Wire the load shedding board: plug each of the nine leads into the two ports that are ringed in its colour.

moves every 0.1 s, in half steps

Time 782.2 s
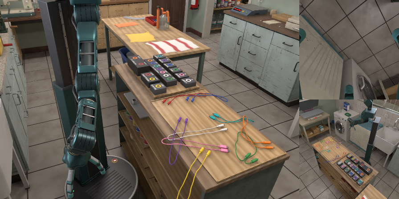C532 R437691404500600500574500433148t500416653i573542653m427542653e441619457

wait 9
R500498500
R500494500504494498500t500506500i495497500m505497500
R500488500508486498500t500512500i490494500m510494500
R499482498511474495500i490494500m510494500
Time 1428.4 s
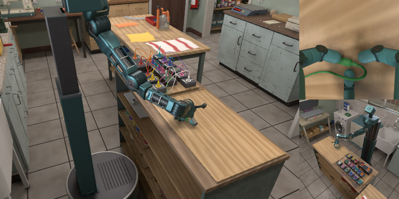C532 R556706516521589540458545421031t500476636i521512636m480512636e485648518

Rt500498500i499500500m501500500
R500502500t500501499i497498499m503498499
Rt500501501i499500501m500500501
Rt500501500i499499500m502499500
Rt500503499i497498498m504498498
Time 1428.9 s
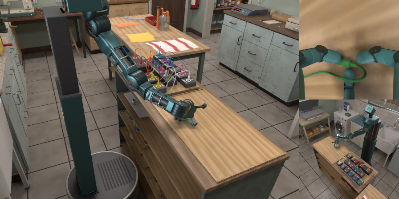C532 R556706516521589540458545421027t500477636i519511636m482510636e486647518

Rt500501501i500500501m499501501
Rt500501501m498501501
hold
R501500498
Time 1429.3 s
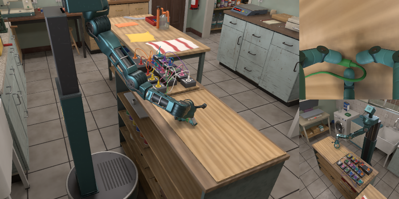C532 R556706516521589540458545421026t500478637i518511636m482510636e486648518

Rt500503500i498499501m502499501
Rt500505499i496498500m504498500
R501502498t500505499
Rt500505500i496497500m504497500
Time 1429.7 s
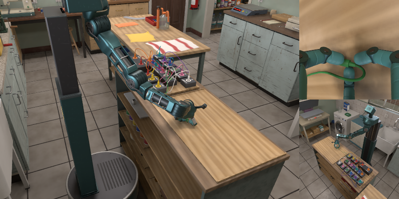C532 R556707515521589540458545421018t500483636i515509636m485509636e486647518

Ri496498500m504498500
Rt500503500i496498500m504498500
Rt500499500i496498500m500500499
Ri496498500m500500499
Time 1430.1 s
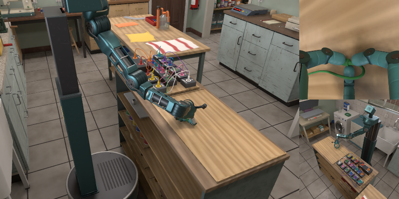C532 R556706515521589540458545421013t500484637i511506637m486508637e486647518

Rt500501499i499500500m501499499
Rt500503498i498499498m504498498
Rt500505497i496498496m507496496
Rt500504498i497498497m506497497
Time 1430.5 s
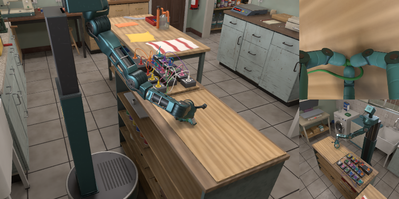C532 R556706515521589540458545421012t500485635i509505635m486508637e486647518

R500500500t500503499i498499498m505497497
R500496500
R500492500
R500488500
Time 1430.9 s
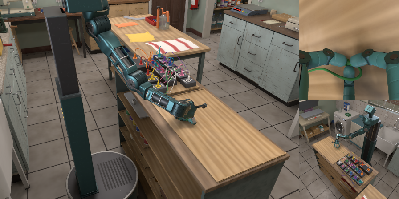C532 R556705515521589540458545421010t500487635i509505635m487508637e486647518

R500484500
R500480500m504498498
R500474500i499500500m501499500
R499468502m501499500
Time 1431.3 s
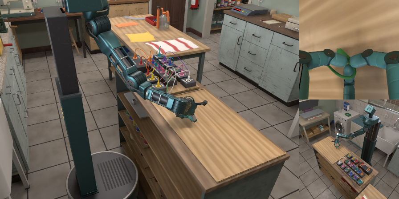C532 R556700515521589540458545421006t500488635i509505635m490506635e485648519

R499466502t500501500i498499499m502499499
R500478500m503498499
R500492500t500502499i497498498m503498498
Ri496498498m504498498
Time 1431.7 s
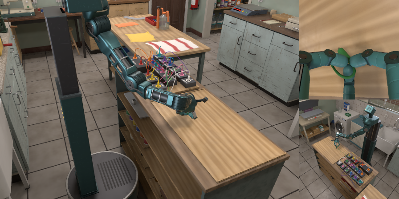C532 R556696515521589540458545421005t500489634i509505635m490506635e484649519

Rm504498498
Rt500501500i496498498
Rt500501500
Rt500501500i496497497
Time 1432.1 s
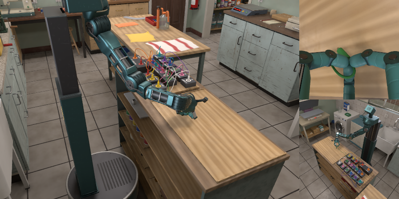C532 R556697515521589540458545421004t500490634i509505635m491505636e484649519

Rt500501500m504497497
Rt500501500i495497497
hold
Rm505497497
hold
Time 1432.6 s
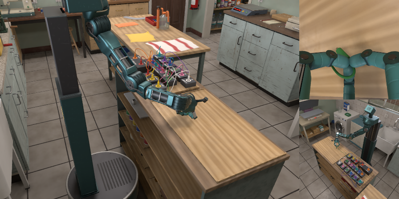C532 R556697515521589540458545421003t500491634i508505636m491505636e484649519

Rt500501500
hold
R501490503502498501500t500503499i493496495m508496495
R506464513504496501500t500506496i487493490m513493490
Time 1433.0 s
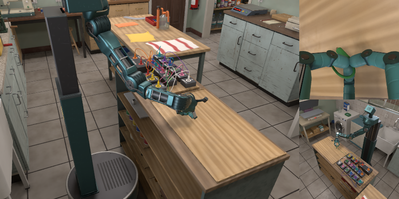C532 R556696516521589540458546421002t500492634i508505636m491505636e485649519

R507458514504496500500t500509493i484491486m516491486
R503478508t500507495i485491488m515491488
Rm514492489
Rt500505497i488493491m512493491
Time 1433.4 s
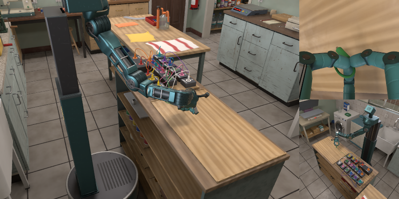C532 R557690517520588542460547422001t500493634i508505636m491505636e486648519

R499496502i487493490
R506476513502496501500m513493490
R512452529506492500500
R519432549507490503500
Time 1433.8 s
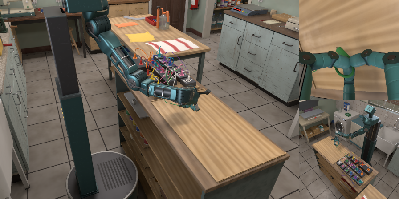C532 R558685520519587545462549421001t500493634i508505636m491505636e487647519

R524424565505486504500
R525426579503484508500
R523430584500484511500
R520438590498484516500
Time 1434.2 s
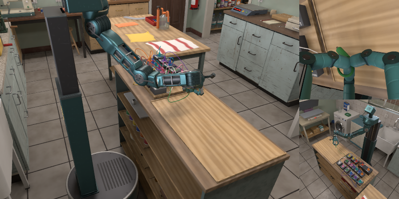C532 R563669537509587548468548418001t500493634i508505636m491505636e496642525

R517444597496484522500t500506496i486492489m514492489
R514454600490488530500i487492490m513493490
R513460604485490537500
R509464609474490537500
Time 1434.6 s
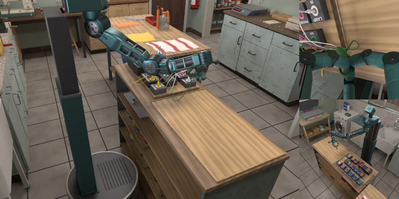C532 R566659558484590541467535412001t500493634i508505637m491505637e508631536

R507468613463490533500i486492489m514492489
R501474610454488523500m513492489
R496478608447486514500t500507495i485491488m515491488
R494484603444486501500t500508494i483490486m516491486
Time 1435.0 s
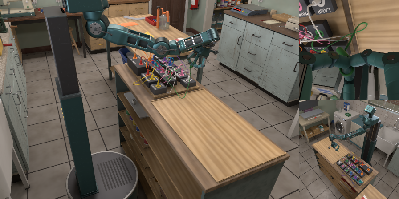C532 R566653581464593508472498404001t500493634i508505637m491505637e517615559

R491486600445482491500t500510493i482490484m518490484
R487490594448478484500t500509493i483490485m517490485
R485494591452474479500
R482498588456468476500t500506496i486492489m514492489
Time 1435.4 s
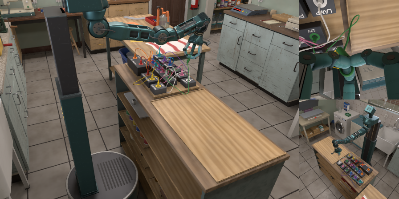C532 R563651601475591466485462409000t500494635i508505637m491505637e514609584

R481500587461464474500
R478502588467458474500
R475504589471454476500
R473508590477452478500
